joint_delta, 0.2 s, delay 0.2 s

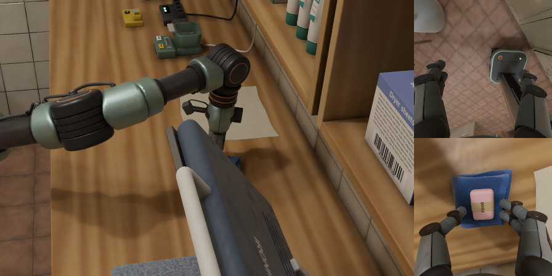R joints -9 117 68 -59 95 132, 402 -639 57, -4 6 -100, 88 48 -1, 60, tips 0 -39 145, 12 38 147, -12 37 146. L joints 14 125 138 -55 76 -51, 314 326 18, 0 0 -100, 0 -100 0, 126, tips 0 75 145, 12 -74 147, -12 -74 147. Torso joints 480. Camera -523 -1192 917, 68 42 -60, 55 -84 3

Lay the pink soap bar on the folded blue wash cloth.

R620484569443556558500t500500500i500501500m500500500 L502499501500501501500
